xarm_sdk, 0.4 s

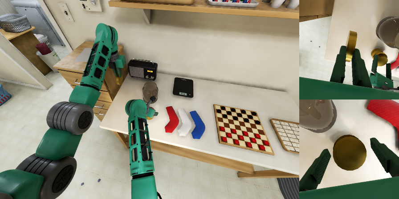R 537 297 76, 53 11 -84, 20 -98 0, 92. L 515 545 244, 0 0 -100, 53 -85 0, 14. Base. Camera 255 50 697, 45 40 -80, 67 -74 0
right.set_servo_cartesian([536.7, 297.2, 76.3, 179.9, -32.5, 11.4])
right.set_gripper_position(751)
left.set_servo_cartesian([515.2, 545.5, 243.7, -179.9, -0.2, 32.3])
left.set_gripper_position(112)
base.move(0.0, 0.0, 0.0)

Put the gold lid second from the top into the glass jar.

right.set_servo_cartesian([536.3, 296.9, 76.3, 179.9, -32.5, 11.4])
right.set_gripper_position(424)
left.set_gripper_position(0)
